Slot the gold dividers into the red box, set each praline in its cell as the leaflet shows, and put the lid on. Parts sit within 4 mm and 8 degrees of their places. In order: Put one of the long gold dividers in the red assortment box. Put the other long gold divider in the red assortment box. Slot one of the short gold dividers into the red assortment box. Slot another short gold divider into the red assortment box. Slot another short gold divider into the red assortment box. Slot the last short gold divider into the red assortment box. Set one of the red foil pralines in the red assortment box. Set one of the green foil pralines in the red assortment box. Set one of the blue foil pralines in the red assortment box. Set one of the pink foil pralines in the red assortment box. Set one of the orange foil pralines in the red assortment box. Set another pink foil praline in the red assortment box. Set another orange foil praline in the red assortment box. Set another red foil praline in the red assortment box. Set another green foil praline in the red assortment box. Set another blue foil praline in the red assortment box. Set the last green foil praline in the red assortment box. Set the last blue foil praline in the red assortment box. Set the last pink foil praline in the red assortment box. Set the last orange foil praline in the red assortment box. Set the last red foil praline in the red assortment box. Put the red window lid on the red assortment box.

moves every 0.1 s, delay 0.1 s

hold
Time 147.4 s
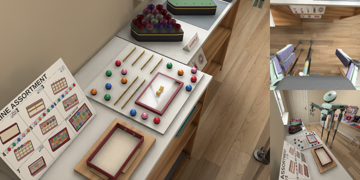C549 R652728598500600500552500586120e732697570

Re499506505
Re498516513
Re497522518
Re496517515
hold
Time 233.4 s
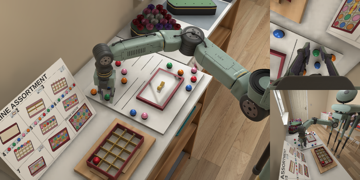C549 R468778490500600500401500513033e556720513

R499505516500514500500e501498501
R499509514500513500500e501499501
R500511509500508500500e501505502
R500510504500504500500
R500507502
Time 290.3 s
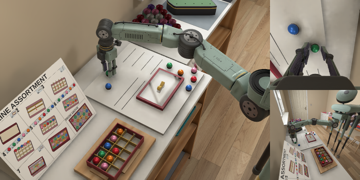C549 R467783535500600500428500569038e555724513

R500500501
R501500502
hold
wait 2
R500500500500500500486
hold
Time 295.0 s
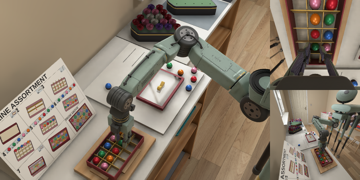C549 R486778434500600500415500553032e546710501

R500496500
R500491500
R499487504
R497487510
R493489521500501500500
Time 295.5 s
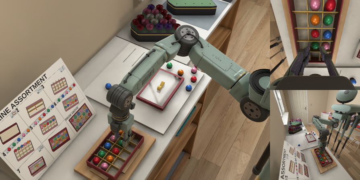C549 R485774434500600500415500553032e547709501

R489492534
R487496544500502500500e514501515
R486498548500504500500e513500513
R485499550500504500500e512502512
R485500550500504500500e510504511
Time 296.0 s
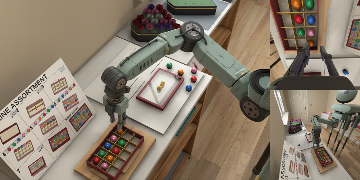C549 R480771453500600500417500556032e553709507

R485500550500504500500e508504509
R485500551501504500500e506505507
R485500550501504500500e505505505
R485500551501504500500e502505503
R485501550501504501500e500506502
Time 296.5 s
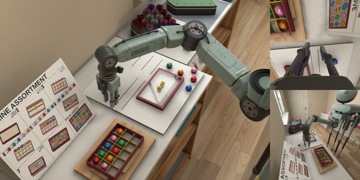C549 R472770480501600500421501562032e557711511

R485503547500503501500e498506500
R487505542500503500500
R489507535
R492511525
R495514514501500501500
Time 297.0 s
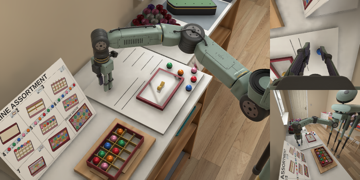C549 R465772504501600499425501566032e554716511

R498513505
R500509501
R500505500
hold
hold
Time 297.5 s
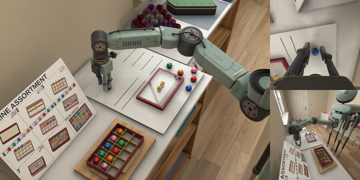C549 R464778508500600500425500566032e554719511

hold
R504500505500500500506
R508502511500499500500
R510507513e510499508
R510512512500499500500
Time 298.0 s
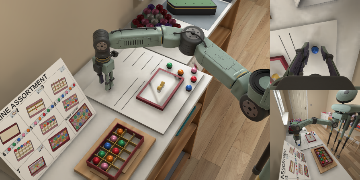C549 R466779511500600500424500566038e556719513

R506512507
R502510503
R500505500
hold
hold
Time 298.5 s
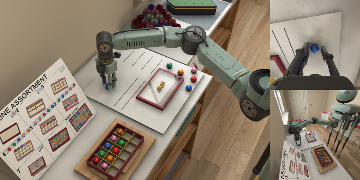C549 R468783514500600500424500565038e558721515

R500500500500500500486
hold
hold
hold
R500499500
R500494500
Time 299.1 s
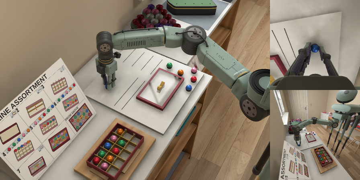C549 R468783514500600500424500565027e558721515

R500487499500500500497
R501480497
R502476494
R504477488
R506482482e504486500
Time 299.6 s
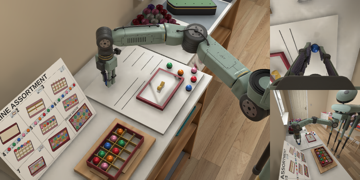C549 R468776512500600500424500565026e559717515

R508486476500501500500
R510489469500502500500
R512493463500502499500
R513496458499502499500e503491499
R515499453499503500500e503491499
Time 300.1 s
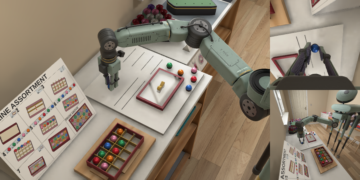C549 R473768498500600501425499567026e562712515

R517499451500503500500e501492498
R517500449499502499500e498493496
R517500448499502499500e495493494
R516500448499503500500e493493492
R516500448499503500500
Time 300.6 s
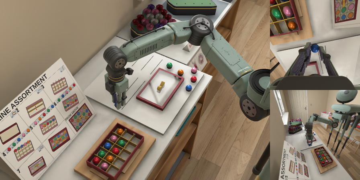C549 R482768471500600500429500570026e562707514

R516503452500502499500
R515505455500502499500
R512508464e489498490
R509511473e492500493
R505514485499500500500e495503497
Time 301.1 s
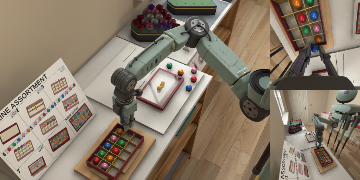C549 R490770446500600501432499573026e556705508

R502516494
R500514498
R500510500
R500505500
hold
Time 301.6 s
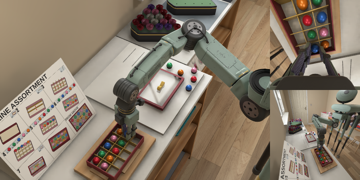C549 R491777442500600500432500573026e554707507

hold
R500500500500500500506
hold
hold
hold
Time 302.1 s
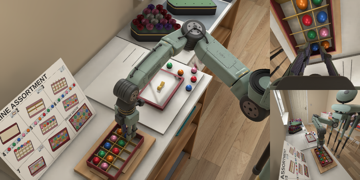C549 R491778442500600500432500573032e554707507

R500499500
R500494500
R500488501
R502486507
R506488515
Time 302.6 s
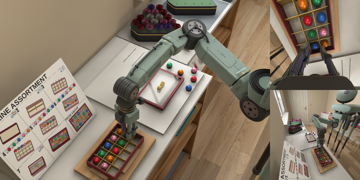C549 R491774443500600500432500573032e554707507

R512491528500502500500e523493516
R516494539500504500500e532494522
R519496547500507500500e538495524
R520498549500510499500e539498523
R520500550500511499500e540500521
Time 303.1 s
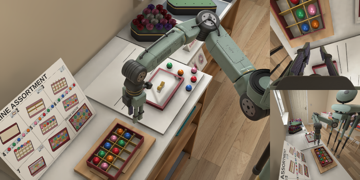C549 R499770461499600500438500578032e568704516

R520501549500511500500e540501519
R521500550500511500500e541500516
R521500549500511499500e539500513
R520500550501512499500e538501511
R519500549501511500500e536501508
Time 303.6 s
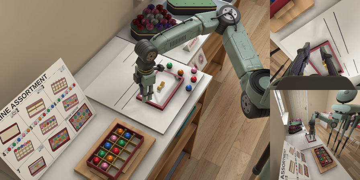C549 R510771488500600499455501589032e590704526

R520500550500511500500e535501506
R521500551500511499500e533502505
R520500550501511499500e530501503
R520500550501511500500e528503502
R521500550500511500500e527503501
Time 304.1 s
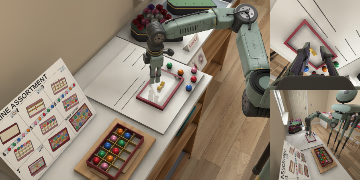C549 R521770515500600500475500597032e609705529

R521501549500511500500e523504501
R520502548501510500500e519503500
R519503546501509500500e516504500
R515506539501505500500e511506501
R512509532501503500500e508506501
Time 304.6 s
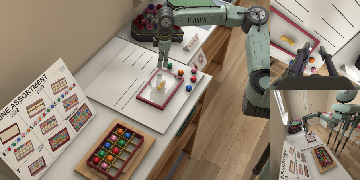C549 R532771541500600500493500600032e621707530

R508512519
R504514509500500500500
R501511504
R500507501
hold
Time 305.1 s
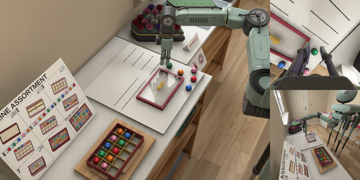C549 R535777548500600500494500600032e624711531

R500501499
hold
hold
R507501500500503500506
R513503500500506500500
R516507500500508500500
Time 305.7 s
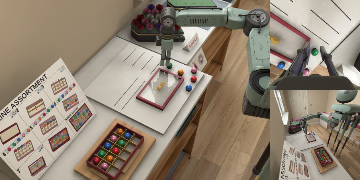C549 R536778548500600500495500600033e625712530

R516511500500508500500
R510512500500505500500
R504509500
R500505500
Re498498500
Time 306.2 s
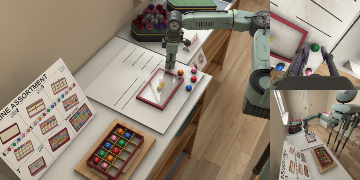C549 R542783548500600500506500600038e630714530

hold
hold
R500500500500500500486
hold
hold
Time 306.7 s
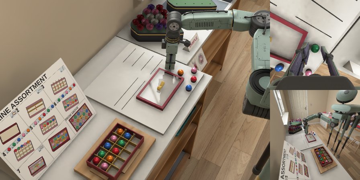C549 R542783548500600500506500600038e630713530

hold
hold
hold
R500499500500500500497
R500494500
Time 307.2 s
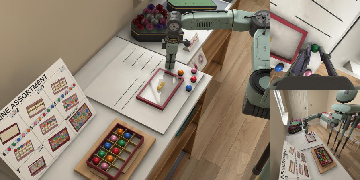C549 R542783548500600500506500600026e630713530

R500487499
R499480497
R497477494e498487497
R495478489e496486497
R493482484500501500500e495488497
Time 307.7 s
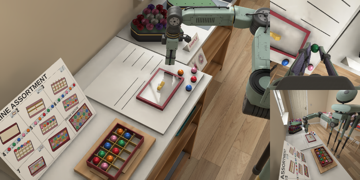C549 R541774546500600500506500600026e630710529

R490486477e493490498
R487489471500502500500e490490498
R484493464500503500500e487500502
R483496460499504499500e484508505
R481498456499505500500
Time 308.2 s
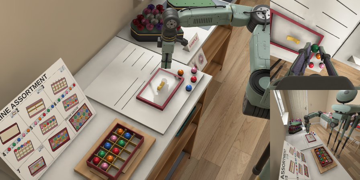C549 R534768531500600501510499600026e626705528

R479500452500505500500
R479500451500505500500e472492499
R479500450499506500500e469500501
R479500451499506500500e466508502
R479500452499505500500
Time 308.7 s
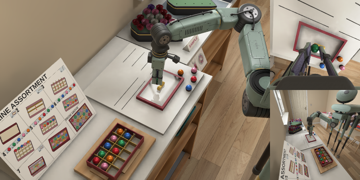C549 R523768505500600500520500598026e612705529

R479500450500505500500
R479499451500506500500
R478500450499506500500
R478500451499505500500e456507490
R479500451500505501500e456508488
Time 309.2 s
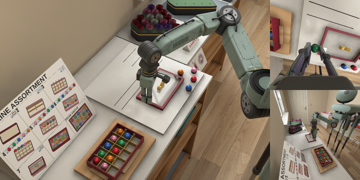C549 R511768478501600500530500595026e590705526

R479500451500506501500e457501483
R479500451500506500500e458495478
R478500451499505500500e459495475
R479500451499505500500e461496473
R479500452500506501500e462497470
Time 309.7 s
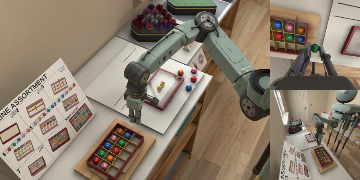C549 R500768452501600500540500592026e566705516

R478500450500506501500e462498467
R478500451500505501500e465498465
R479499452500505501500e468500464
R479500451499505501500e469501461
R479501451499504501500e471502460
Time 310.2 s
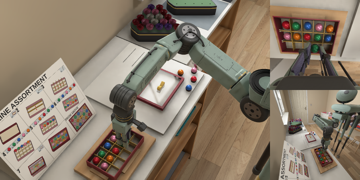C549 R488768425500600501549499587026e546704497

R480502453500503501500e474504460
R483504461e479506465
R486507469e485507473
R490510479499500500500e490507482
R495513490
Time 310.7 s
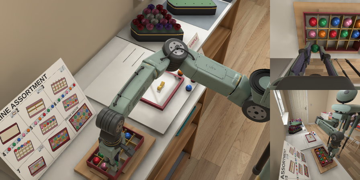C549 R479770403500600501552499585026e533706477

R498512497
R499509500
R500505501500500501500
hold
hold
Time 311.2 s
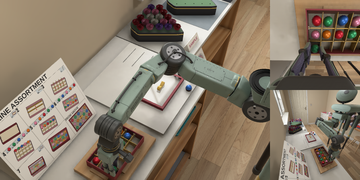C549 R478775402500600500553500585026e531709475

hold
R500500500500500500506
hold
hold
hold
R500497500
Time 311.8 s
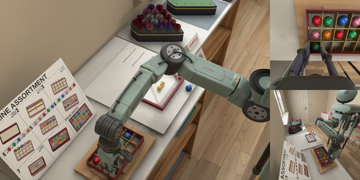C549 R478775402500600500553500585032e531709475

R500491500
R503488504
R508491512
R516495523e514492525
R524497535e521491536
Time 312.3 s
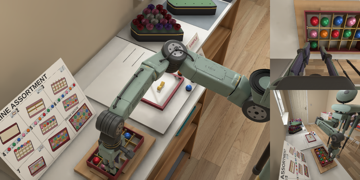C549 R480771404500600500553500585032e533707478

R530498542e527492543
R533499546e530502547
R532500545e530512546
R532501546e533512543
R533501547e539504540
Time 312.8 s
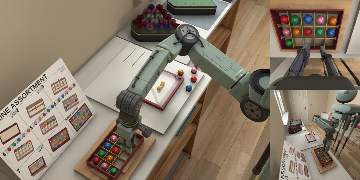C549 R495770426499600500553501585032e547707500

R533500547e543501537
R533500546e546501534
R532501546e548503531
R532500546e551505529
R533500547e553506525
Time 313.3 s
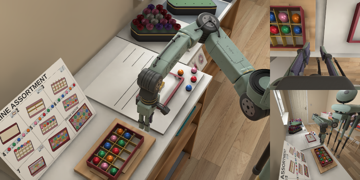C549 R512771451499600500553501585032e571708520

R532500546e554507521
R532500546e557506517
R532500546e558508513
R533500547500500499500e560502507
R532500546e559500502
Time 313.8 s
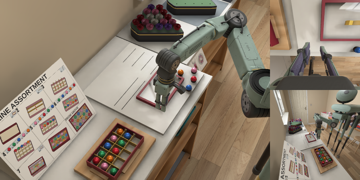C549 R530770476499600500553500585032e603712531

R531500545e556504499
R532501545e553510496
R531502545e549510493
R529504542e544511492
R525507536e535512492
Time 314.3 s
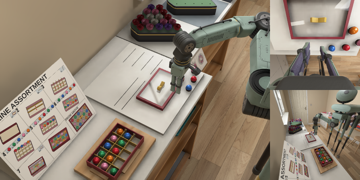C549 R548771500500600499553501585032e633716530

R518511526e524511494
R510514515e513509497
R504513506e505505499
R501510502
R500506501
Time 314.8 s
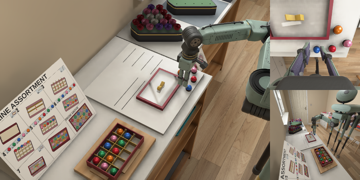C549 R556776512500600500553500585032e645722527

hold
hold
hold
R506501498500500500506
R511503496
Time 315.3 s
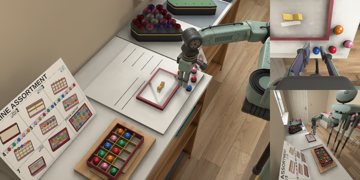C549 R556778512500600500553500585032e645722527

R512508496
R511512497
R507512498
R502508499
hold
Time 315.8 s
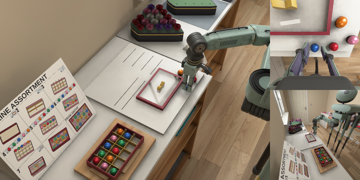C549 R562783511500600500553500585038e651725525

hold
R500500500
hold
R500500500500499500486
hold
R500500500500500500500
hold
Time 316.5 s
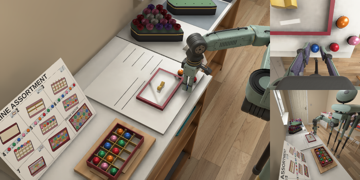C549 R561783511500600500552500586030e651726525

hold
hold
R500499500500500500497
R500494500
R500487500
R498480498
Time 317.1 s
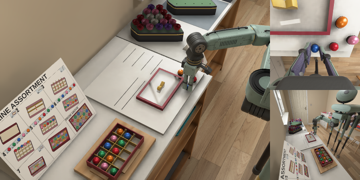C549 R561782511500600500552500585026e651725525

R495476494e494485501
R492478489e488483502
R488482484500501500500
R483486478500502500500
R479490473500502500500
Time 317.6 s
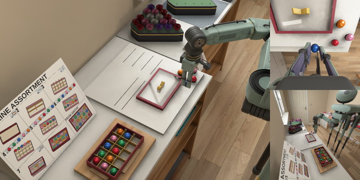C549 R557770505500600500553500585026e646718526

R474494467500502500500
R470496462499503500500e453482507
R468498458499504500500
R467500458500504500500
R466501456500504500500
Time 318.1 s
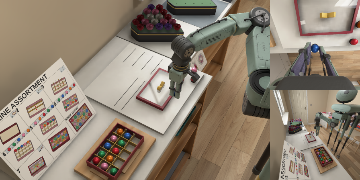C549 R542768486500600500558500582026e624710530

R466500456500504501500e442487494
R465499455499504501500e442487489
R466500456499504501500e443492486
R466500456499504501500e440509486
R466500457500504501500e441510482
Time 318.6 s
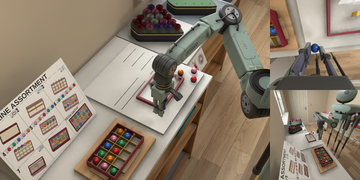C549 R523768462500600500564500577026e591703526

R466501457500503500500e446501476
R465500456500503500500e449496471
R466500456500504501500e454497469
R466500457500504501500e457498466
R466500457499504501500e460499464
